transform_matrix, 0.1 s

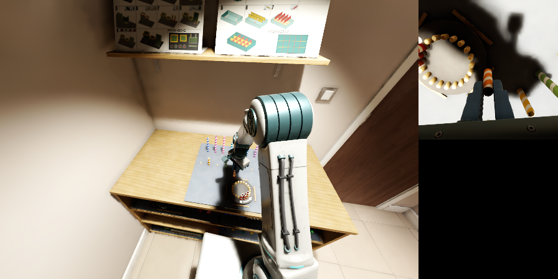R 492 115 912, 1 0 -100, 68 73 1, 13. Base. Camera 6 167 1549, 73 15 -66, 20 -98 0
matrix: -0.735 0.678 0.008 0.492 0.678 0.735 0.000 0.115 -0.006 0.005 -1.000 0.912; gripper: 0.013
base: 0.000 0.000 0.000

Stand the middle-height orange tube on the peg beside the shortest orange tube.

matrix: -0.735 0.678 0.003 0.457 0.678 0.735 -0.003 0.073 -0.005 0.000 -1.000 0.913; gripper: 0.010
